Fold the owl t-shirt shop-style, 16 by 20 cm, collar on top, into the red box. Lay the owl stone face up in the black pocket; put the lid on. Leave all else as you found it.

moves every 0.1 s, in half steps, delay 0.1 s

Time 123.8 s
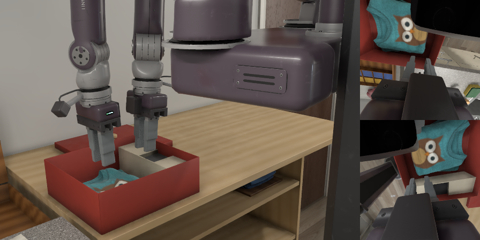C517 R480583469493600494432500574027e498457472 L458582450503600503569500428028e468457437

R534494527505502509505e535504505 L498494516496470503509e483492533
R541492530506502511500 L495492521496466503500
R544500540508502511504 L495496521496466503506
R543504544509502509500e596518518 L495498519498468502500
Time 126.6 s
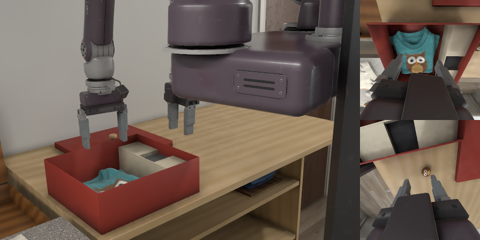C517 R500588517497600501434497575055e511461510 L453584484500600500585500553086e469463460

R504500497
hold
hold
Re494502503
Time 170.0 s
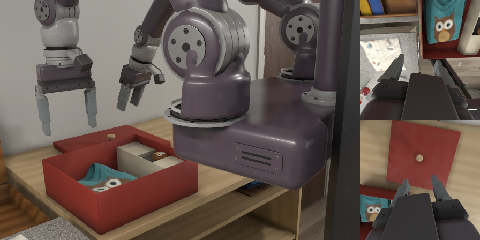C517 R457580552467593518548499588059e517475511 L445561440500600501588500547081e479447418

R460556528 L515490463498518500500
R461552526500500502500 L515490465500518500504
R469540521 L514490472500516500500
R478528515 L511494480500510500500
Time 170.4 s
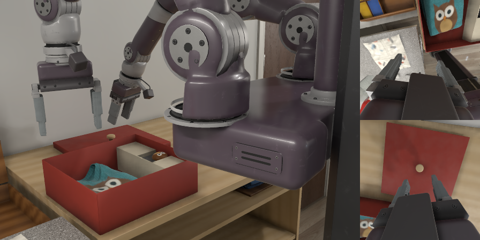C517 R449592558467593518548500588059e510491516 L448559432500600501594500535093e483444413

R489512508 L506496489
R498502502 L503498495498502498500
hold
L502498500500500500500
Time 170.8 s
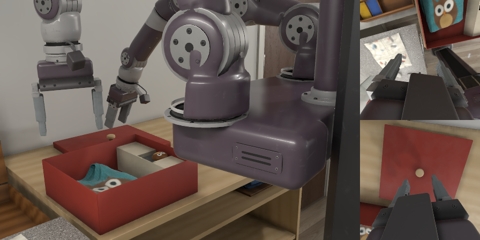C517 R446595560467593518548500588059e509497517 L449558430500600500595500531093e484444412

hold
hold
R498508500
R494520503500500500496
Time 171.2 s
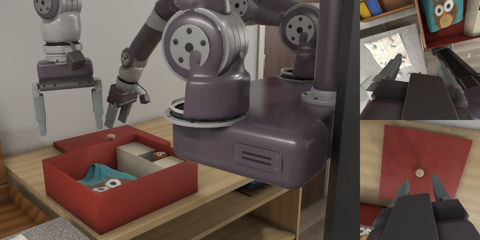C517 R446595560467592519548500588059e509497517 L449558430500600500595500531093e484444412

R489530506
R487536508500500500496
R487540506
R487540506500500502496
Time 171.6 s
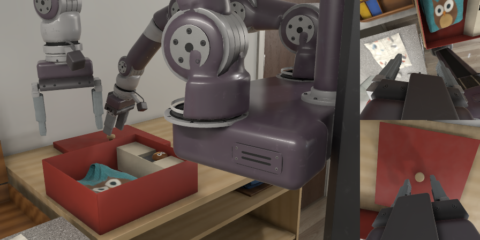C517 R443602562467593518548500588052e508506518 L449558430500600500595500531093e484444412

R489532506
R492520503
R498508500
hold
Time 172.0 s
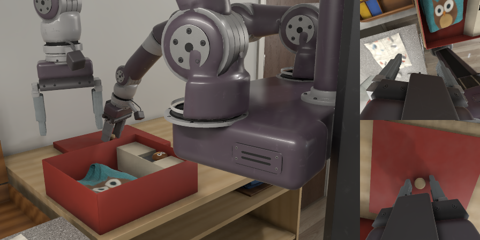C517 R441609563467593518548500588048e507516518 L449558430500600500595500531093e484444412

hold
R502498500500500500460
R502498500500500500460
R502498500500500500460
R502498500500500500490
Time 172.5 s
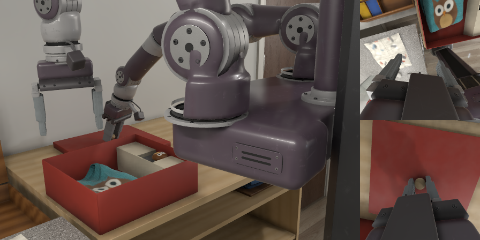C517 R441609563467593518548500588027e507517518 L449558430500600500595500531093e484444412

R502498498500500500490
R504498497500500500490
hold
hold
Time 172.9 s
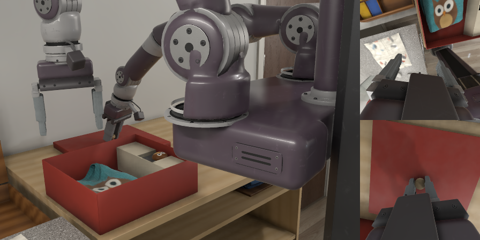C517 R441609563467593518548500588026e507517518 L449558430500600500595500531093e484444412

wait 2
R502482500
R502464500
R502444500
R504432497
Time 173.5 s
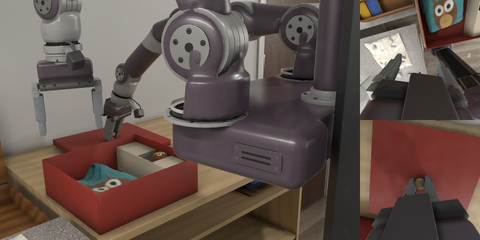C517 R441606563467593518548500588026e507513518 L449558430500600500595500531093e484444412

R503426495
R503428491
R504428487
R506432485
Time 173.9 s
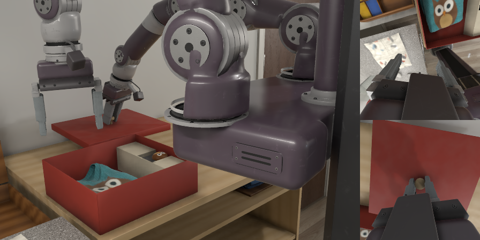C517 R441591562467593518548500588026e508500517 L449558430500600500595500531093e484444412

R504446487
R504462489
R503480493
hold
